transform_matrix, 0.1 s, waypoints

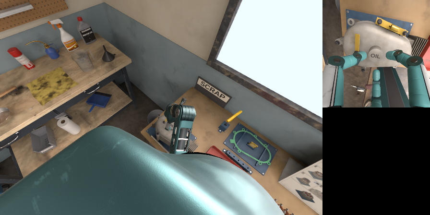R 337 225 182, 0 0 -100, -33 -94 1, 49, tips 0 -33 152, 29 17 152, -28 16 152. Base. Camera 77 49 864, 36 37 -86, 72 -69 0
matrix: 0.944 -0.330 -0.002 0.337 -0.330 -0.944 -0.005 0.225 -0.001 0.005 -1.000 0.182; gripper: 0.049; thumb: 0.000 -0.033 0.152; index: 0.029 0.017 0.152; middle: -0.028 0.016 0.152
base: 0.000 0.000 0.000

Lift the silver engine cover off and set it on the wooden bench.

matrix: 0.940 -0.341 -0.001 0.338 -0.341 -0.940 0.000 0.226 -0.001 0.001 -1.000 0.161; index: 0.029 0.016 0.152; middle: -0.029 0.017 0.152
base: 0.000 0.000 -0.001
